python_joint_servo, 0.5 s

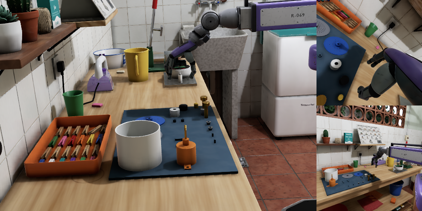R joints 34 89 22 -1 -51 2, 569 -333 136, 1 -1 -100, 81 -58 1, 66, tips 15 7 122, 24 88 123, 6 88 123, -8 32 79, -18 32 70. Torso joints 687. Base. Camera 1371 894 513, -47 -82 -32, -86 51 -6
arm.servo_j([0.590, 1.548, 0.022, -0.021, -0.888, 0.040])
arm.gripper.move(0.066)
arm.move_thumb(0.015, 0.007, 0.122)
arm.move_index(0.024, 0.088, 0.123)
arm.move_middle(0.006, 0.088, 0.123)
arm.move_ring(-0.008, 0.032, 0.079)
arm.move_little(-0.018, 0.032, 0.070)
torso.move(0.687)
base.move(0.000, 0.000, 0.000)

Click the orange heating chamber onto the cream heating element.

arm.servo_j([0.328, 1.550, 0.036, -0.246, -0.939, 0.410])
arm.move_ring(-0.009, 0.031, 0.077)
arm.move_little(-0.018, 0.033, 0.070)
